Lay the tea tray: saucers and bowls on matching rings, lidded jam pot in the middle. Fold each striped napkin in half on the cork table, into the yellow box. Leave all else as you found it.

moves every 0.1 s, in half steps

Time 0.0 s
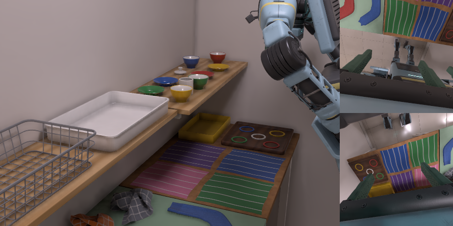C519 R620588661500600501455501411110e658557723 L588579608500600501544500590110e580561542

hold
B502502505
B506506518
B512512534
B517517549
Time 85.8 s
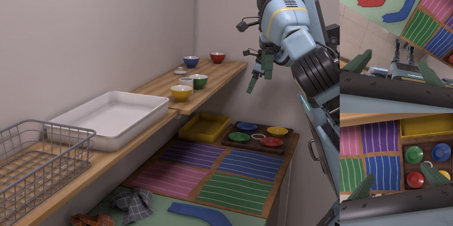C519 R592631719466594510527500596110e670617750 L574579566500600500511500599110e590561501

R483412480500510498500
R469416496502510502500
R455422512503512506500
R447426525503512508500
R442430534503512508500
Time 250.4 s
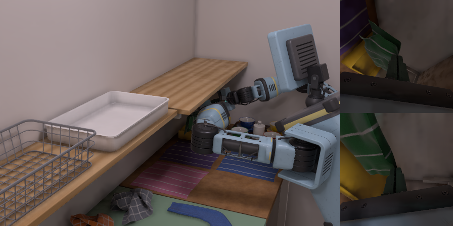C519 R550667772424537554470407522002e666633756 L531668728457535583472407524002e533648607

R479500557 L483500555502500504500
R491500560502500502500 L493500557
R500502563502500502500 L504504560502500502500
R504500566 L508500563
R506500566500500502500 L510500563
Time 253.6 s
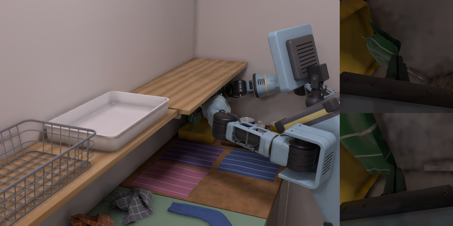C519 R550672810426541553467409524002e662636755 L532672766458538583470409527002e555650643

R487536510490500485500 L489540507488500487500
R487534508490502485500 L489538507488500487500
R491534505490502485500 L493534505488502485500
R502534500490500485500 L504534500488500485500
R513534494490500483500 L515536494486500486500
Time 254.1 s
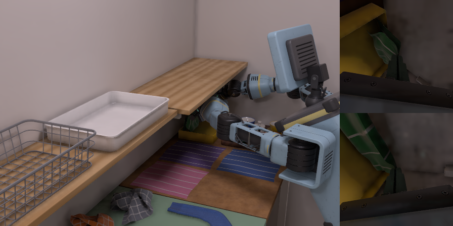C519 R548682811433556548454417533002e653639751 L530682767464552578458417537002e560653648

R521532489488498483500 L523534491486500484500
R527530487488498483500 L525530489486498484500
R529530488488498483500 L529528488486498486500
R529528488488498485500 L531528488488498485500
R529528488490498485500 L529528486488498485500
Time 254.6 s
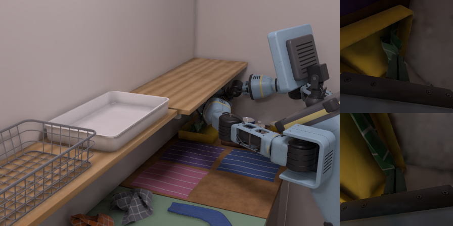C519 R555690808441571540442429540002e656640753 L537691764471566570447429545002e562654649

R529528488490498483500 L529528486486496484500
R529526488488498481500 L531526488486496482500
R531524488485498480500 L531526486486496482500
R533524488485496478500 L532524486483496480500
R531522486487496477500 L532522486483494480500
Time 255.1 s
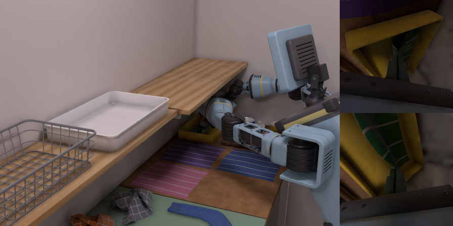C519 R564697804455585529429447546002e656642753 L546698760481579558434446552002e565655652

R529522486487498479500 L531520488486494482500
R527518489490498483500 L527518489488496483500
R517512494493498489500 L517512492491498489500
R508504497497498494513 L508506497495498495513
L502502500
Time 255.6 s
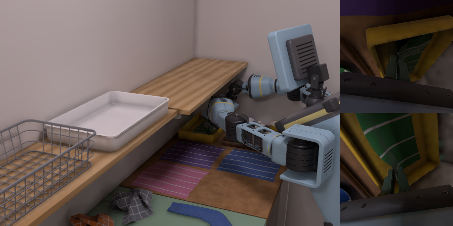C519 R569700802464591522423458548010e655643753 L550701758488585551427458554005e570655654

R500500500
hold
R500500500500500500511 L500500498500500502511
hold
hold
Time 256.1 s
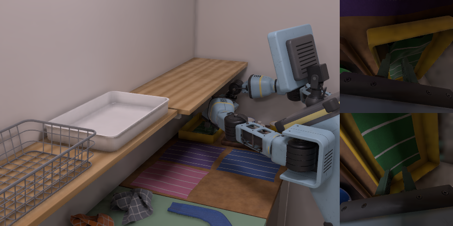C519 R569700802464591522423458548026e655643753 L551701758488585551427457553026e569655654

hold
L500498500
R502496500 L500494498
R506486497 L501486494
R509476495 L502478488
R511468491500500502500 L502470484502500502500
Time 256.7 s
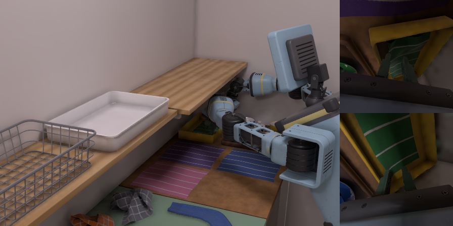C519 R570696801464591522423458548026e657640753 L551697756487585551427457553026e566654652

R509466491503500506504 L502464482505500505505
R503460490508500513500 L500460484508500513500
R500460488512500519504 L498456486512500519503
R499462488513500521500e545466508 L499460488514498518500
R495468489510500519500e537472503 L499466490514498516500
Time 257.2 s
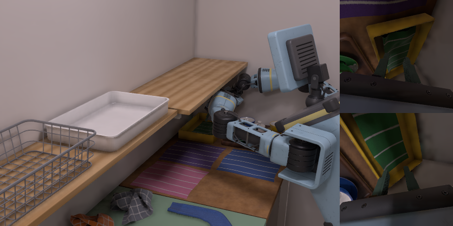C519 R570686798451582530430443543034e668633756 L551687752476577560433442547034e556649644

R495478493506500513500 L497480494507500511500
R498492496503498506500 L498490498503500506500
hold
R500500500500500500500 L500500500
hold
hold
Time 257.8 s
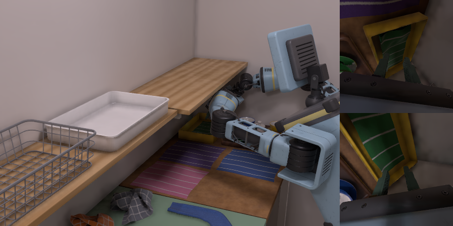C519 R570684798448579532433439541034e671631757 L551685751473574561436439546034e554647642

R501500496500500502504 L500500496502500502504
R500500486502500504500 L500500486
R501502462505498507500 L501500462505498505500e469488466
R502502435505496511500e535502510 L500500436507496511500
R504500419506496513500 L500500419508496513500
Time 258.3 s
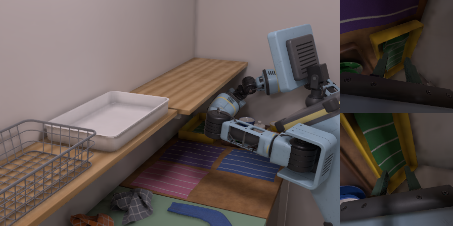C519 R570684787442574534436433538038e676630758 L551685741468570564439433542038e547645634

R505502413508496513500 L501502415507494511500
R503502411503494508500 L501502413503494506500
R503504411498494500500 L501502411498494500500
R501502413493494493500 L501502413495494495500
R501502411493494489500 L501502413495494491500
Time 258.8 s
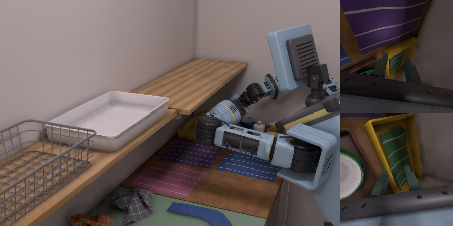C519 R571684763439573531436432535038e679628758 L552686717464569563437432538038e537644616

R503502411491494489500e476478487 L501502411493494489500
R503502411491494489500e476474485 L501502411493494489500e482488434
R505502415490494487500e474488489 L505502413493494489500
R512504416490494487500e477508497 L510504416490494487500
R524510422488494481500 L523510423490494481500
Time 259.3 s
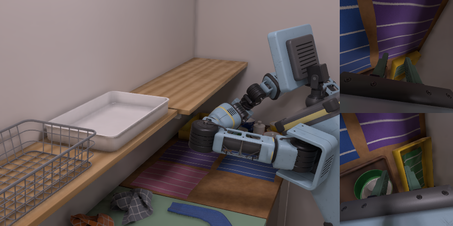C519 R573685739447582521427443537038e672625755 L554687693469577556428442539038e531642598

R539514429487494475500 L539512429487494475500
R548516431487494473500 L548516431487492473500
R552516431486496471500 L552518433486492471500
R554518433484496472500e487490492 L554520435484494470500e496502470
R555518437484496472500 L555520437484494470500e499500474
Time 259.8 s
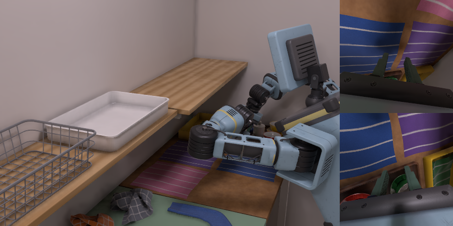C519 R586690720469595507414469539038e669623754 L567691674487589544414469539038e530644588

R557520442486496469500 L559520442486496469500e499506476
R560522448486498468500 L562522448486498469500
R559522456486500469500 L559522456486500469500
R554520463489500473500 L554522463489500473500
R537514475492500483500 L535514477492500481500
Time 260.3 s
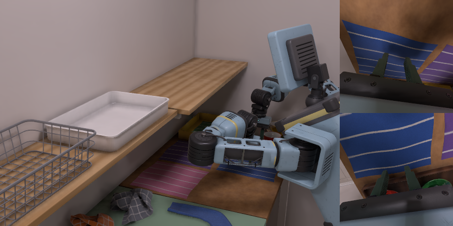C519 R601695708495600495408497540038e666624753 L583697661511594533408497540038e529648583

R517506488495500491500 L517506488
R506502497 L506502497
L502502500500500498500
hold
hold
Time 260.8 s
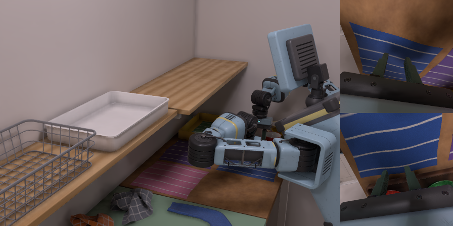C519 R603696707497600493408500540038e666625753 L584697661514594532408500540038e529649583

R500502500
R500506500 L498504502
R502516502500502500500 L498514502500502500500
R504526501500504500500e498504500 L500526502500504500500
R504534501500504500500 L500532504
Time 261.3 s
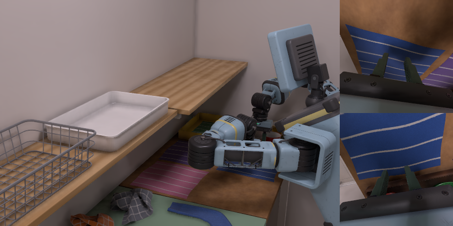C519 R603700707497600493409500542038e666626753 L584701661514594531409500541038e529651583

R504538501500504500500 L500534504500504502500
R504536501500504500500 L500532504
R504532501500504500500 L500530504500502500500e500510504
R502524502 L500524502
R500518500 L498518500
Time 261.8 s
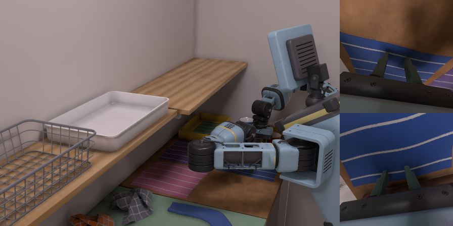C519 R604709708497600493410500544038e664630754 L584709662515594531410500543038e529655584

R500512500 L498512498
R500508500 L500508500
R500504500 L500506500
R500504500
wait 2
R500504500500500500494 L500506500498500500495
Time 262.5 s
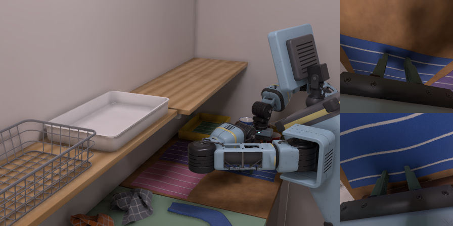C519 R604710708497600494410500544038e664630754 L584710662515594531410500543038e529656584

L500504500
R500504500500500500494 L498504500500500502494
R500504500500500498495 L498504500500500502494
hold
hold
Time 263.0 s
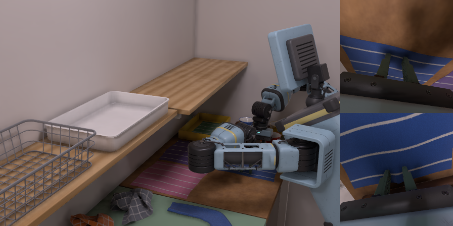C519 R604710707497600494410500545028e664630754 L584710662515594531410500544028e529656584

R500504500500500500495 L498504500500498500495
hold
hold
R500504500500500500495 L498504500500500500495
hold
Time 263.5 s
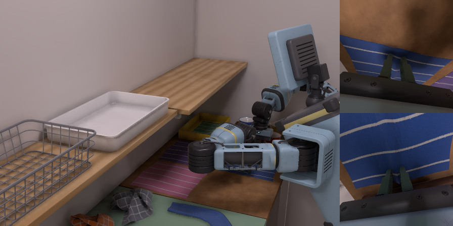C519 R604710707496600494411499545018e664630754 L584710662515594531410500543019e529656584

hold
R500504502498500500495 L498504500498500502495
hold
L496504500500500500500
hold
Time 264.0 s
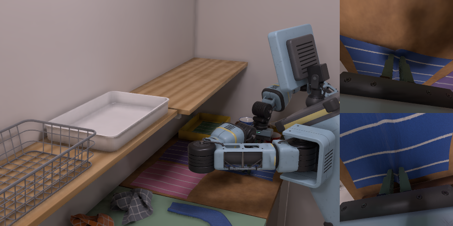C519 R604710707496600494411499545014e664630754 L584710662515594531410500543014e529656584

R500504500500500498496 L496504500500500500495
hold
R500504500500500500497
hold
R502504502502500498497 L498504500500500502497
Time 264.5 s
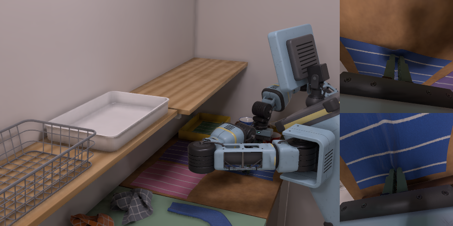C519 R604710707496600494411499545002e664630754 L584710662515594531410500543003e529656584

hold
L498504500498500500497
hold
L500504500
R502506502500498500504
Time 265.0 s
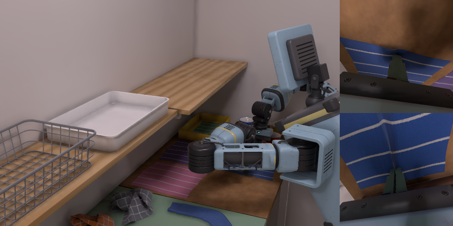C519 R604710707496600494411499545002e664630754 L584710662515594531410500544000e529656584

hold
R502506502500500498500
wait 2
L500500500
L500498500500500500540
L500492502498500500540
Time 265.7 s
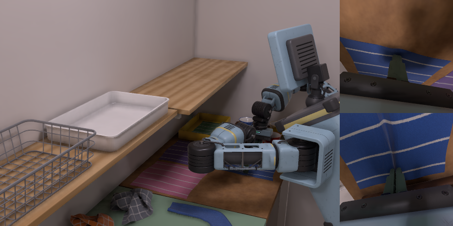C519 R604710707496600493410500545002e664631754 L584710662515594531410500544000e529656584

L498486502494500503540
L498488502491500505540
L500492502487500508537
L500494502483502508500
L498496502483502508500
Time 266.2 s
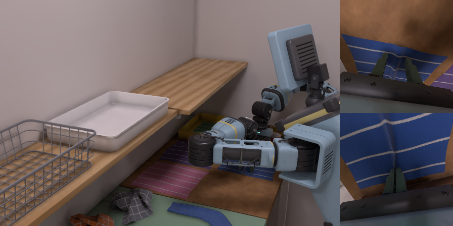C519 R604710708496600493410500545002e664631754 L584707662510597521410499544042e530652591

L498498500487502506500
L498498500492500503500
L500498500496500500500
hold
hold
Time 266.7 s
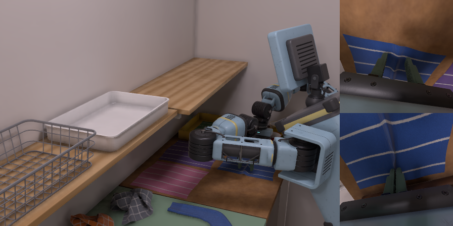C519 R604710707496600493410500545002e664631754 L583707662507599514411500545042e530650596

hold
L500504502
L500508504
L500514504
L500516504
L500514504
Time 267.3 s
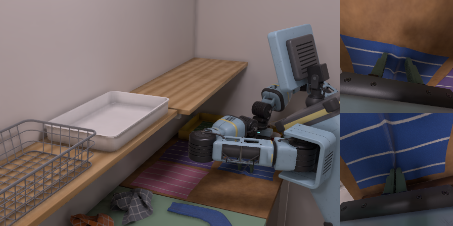C519 R604710707496600493410500545002e664631754 L583709663507599514411500545042e530651596

L500510502
L498506500
L498504500
hold
hold
L500504500500500502495
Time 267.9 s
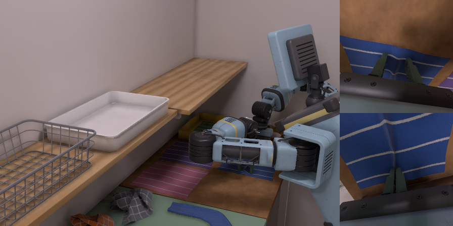C519 R604710707496600493410499545002e664631754 L583711663507599514411500545042e530652596

hold
hold
hold
L498504500500500500495
hold
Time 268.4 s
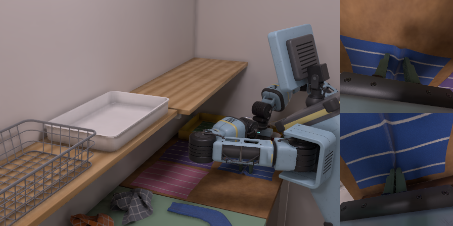C519 R604710708496600493410499545002e664631754 L584711663507599514411500545032e530652597

hold
hold
L496504502500500500495
hold
hold
hold
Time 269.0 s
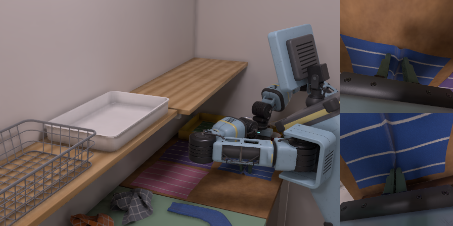C519 R604710707496600493410499545002e664631754 L584711663507599514411500545027e530652596

L498504500500500502495
Le500494502
hold
hold
hold
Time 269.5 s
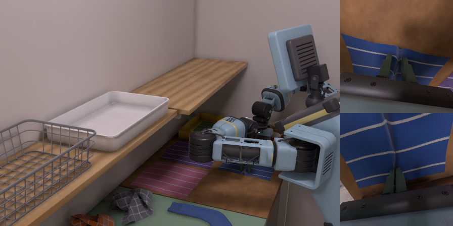C519 R604710708496600493410499545002e664631754 L584711663507599514411500545023e530652597

L498504500500500500495
hold
hold
hold
L498504500498500500495
hold
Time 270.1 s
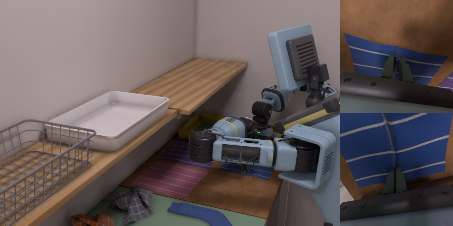C519 R604710707496600493410499545002e664631754 L584711663507599514411500545013e530652597

hold
hold
L500504500500500502496
hold
L500504500500500500500
hold
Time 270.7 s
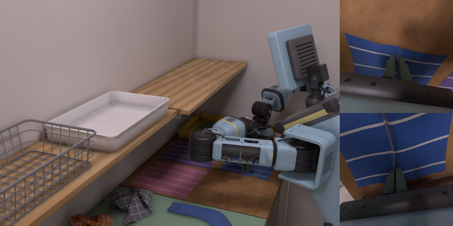C519 R604710707496600493410500545002e664631754 L583711663506599514411499545009e530651597

L500504500500500500497
hold
L500504500500500500497
hold
hold
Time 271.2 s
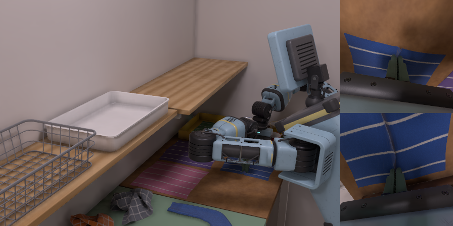C519 R604710707496600493410500545002e664631754 L583711663506599514411499545002e530651597

L500504500500500498504
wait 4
R502504502
R502500502 L500500500
R502488500 L502488500
R502476500 L504474498
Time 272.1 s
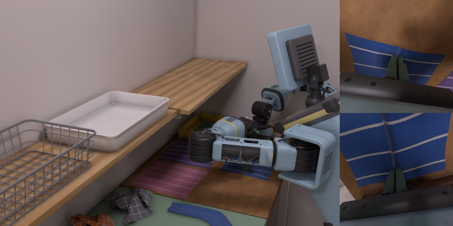C519 R604709708497600494410500545002e664630754 L583710663507599514411500545002e530651597

R503462496500498496500e505476495 L507462495501498496500
R505454493497496494500e505474493 L511456493503494492500
R507450491497494492500e505474493 L515452490505494489500
R507448491497494492500 L517450490504496487500
R507448491497496492500 L515448490503496490500
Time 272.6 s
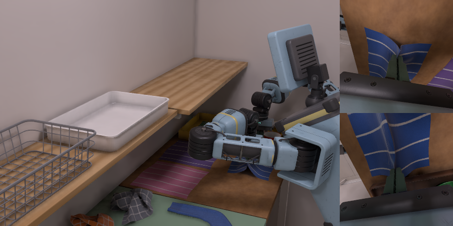C519 R606696706502600492409505541002e666624753 L587697661514597518409505541002e530646592

R507448493497496492500 L513448490501496492500
R509448493497498492500 L511448493499498492500
R509446493497500494500e501492496 L511448493499500492500e503472494
R507448493497500494500e506488497 L509448493499500494500e503468496
R507452495e504492498 L507450495498500496500
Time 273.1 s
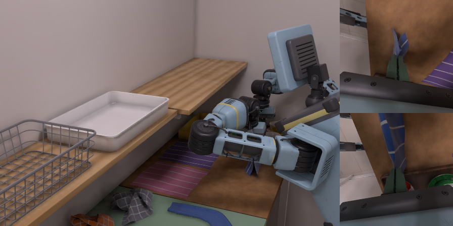C519 R608682704508599489409512540002e667620752 L590683659520596518409511540002e530639590

R501462496498500496500e500496498 L502462498498500496500
R494480501e496496497 L496478500
R487504506e490504497 L486504504
R481526508502500502500 L479526509
R473538511 L473538511500500502500
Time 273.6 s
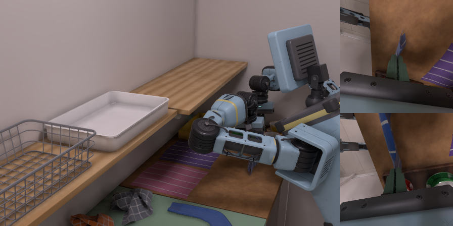C519 R606679704509599488409513539002e666620751 L587680659522596517409513540002e530639589

R469540514500500502500 L469542514
R468540514500500502500 L466542514
R466540514 L464540515502500502500
R464540515502500504500 L464538515502500504500
R464538515 L464538515
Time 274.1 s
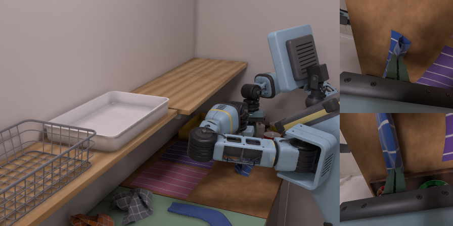C519 R597690708508599489409511540002e659627751 L578691663520596518409511540002e529646587

R462536517500500504500 L464536515500500502500
R460534517500500504500 L462534517500500504500e497512494
R462534517e475514491 L460532517e500506500
R462532517502500504500 L460530517502500504500e500512498
R462528515 L462530517
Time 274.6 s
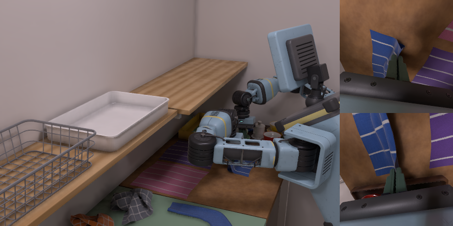C519 R586699713505599490409509540002e652632749 L568700668517597519409508540002e529650587

R467528512502500504500 L468528514
R479516509 L479516509500498502500
R491506505500500502514 L490508503500500502514
R496502500
hold
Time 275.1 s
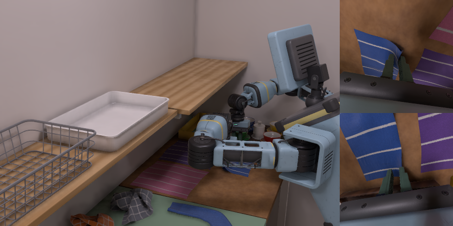C519 R581703715503600491408507540015e649635748 L563704670516597519409507540013e529653587

R500500500
R502500500500500500514 L500500500500498500514
hold
R500500500
hold
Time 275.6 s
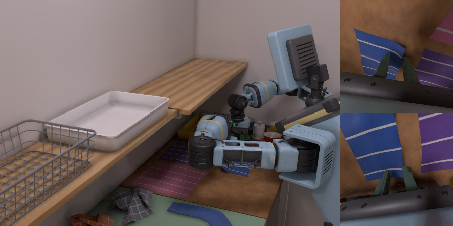C519 R581703715503600491408507540030e649635748 L563705670516597519408507539030e529653587

R498500500500500500510 L500500500500500500510
R496498502 L496498502502500502500
R492498503502500502500 L492498503504500503500
R487496506507500505500 L487496506505500505500
R483496506509500507500 L483496506507500505500
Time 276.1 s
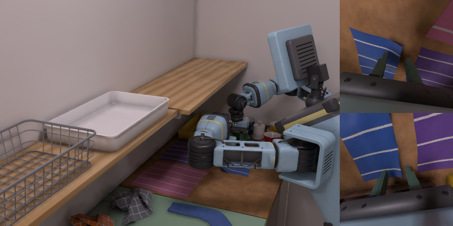C519 R579703716501600494408503540040e648634747 L560704671513597522408503540040e529652586

R485496506507500505500 L485496506507500505500
R491498505504500503500 L490498503504500503500
hold
R498500500 L498500502
hold
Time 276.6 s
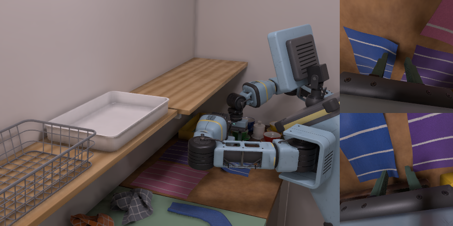C519 R577702717499600497408500540040e648634746 L558703672511596525408500540040e529653585

hold
hold
R502504500 L502504500
R504512498500502500500 L504510498498498502500
R504520498500506500500 L506518497498494502500
R504524500 L504522500
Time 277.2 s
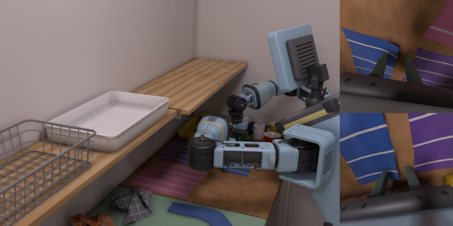C519 R577705716499600497409500542040e647635747 L559706671510596525407500537040e529653585

R502524500500502500500 L504522500498498500500
R500520500 L502518500
R500514500 L500514500
R500510500 L500510498
R500508500 L500506498
